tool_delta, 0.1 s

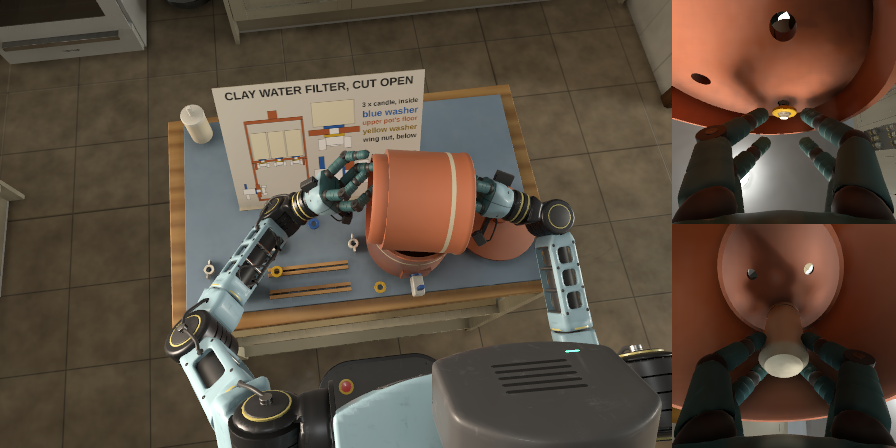R 187 844 369, -94 -21 26, 2 -80 -59, 34, tips 19 -25 131, 19 25 130, -19 24 130, -19 -25 131. L 55 829 379, 77 -62 18, 5 33 94, 33, tips 19 25 131, 19 -24 131, -19 -23 131, -19 26 131. Base. Camera 1941, 0 95 32, 100 0 0

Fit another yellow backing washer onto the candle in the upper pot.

R500501501500500500485t499517495i503475490m503476491r503526490 L476503473491500501499t500499500m500500500r500498500 B500500500
